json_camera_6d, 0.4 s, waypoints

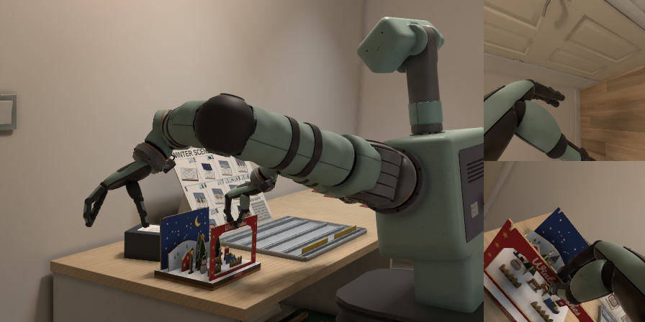R -17 152 1672, -12 98 18, -89 -19 41, 0, tips 14 33 104, 17 45 106, 4 44 106. L -225 110 1237, 1 97 -25, 98 4 20, 81, tips 13 10 103, 18 -89 104, 3 -90 105. Base. Camera 508, 4 -99 -13
{"right": {"position": [-0.017, 0.152, 1.672], "rotation": [-0.436, 0.114, -0.892, -0.892, -0.185, 0.413], "gripper": 0.000, "thumb": [0.014, 0.033, 0.104], "index": [0.017, 0.045, 0.106], "middle": [0.004, 0.044, 0.106]}, "left": {"position": [-0.225, 0.110, 1.237], "rotation": [-0.206, 0.243, 0.948, 0.978, 0.043, 0.202], "gripper": 0.081, "thumb": [0.013, 0.010, 0.103], "index": [0.018, -0.089, 0.104], "middle": [0.003, -0.090, 0.105]}, "base": [0.000, 0.000, 0.000]}

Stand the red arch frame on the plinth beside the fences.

{"right": {"position": [-0.017, 0.152, 1.672], "rotation": [-0.437, 0.114, -0.892, -0.892, -0.185, 0.413], "gripper": 0.006, "thumb": [0.014, 0.029, 0.104], "index": [0.017, 0.049, 0.106], "middle": [0.004, 0.047, 0.106]}, "left": {"position": [-0.225, 0.110, 1.238], "rotation": [-0.206, 0.245, 0.947, 0.979, 0.043, 0.202], "gripper": 0.081, "thumb": [0.013, 0.011, 0.103], "index": [0.018, -0.089, 0.104], "middle": [0.003, -0.090, 0.105]}, "base": [0.000, 0.000, 0.000]}
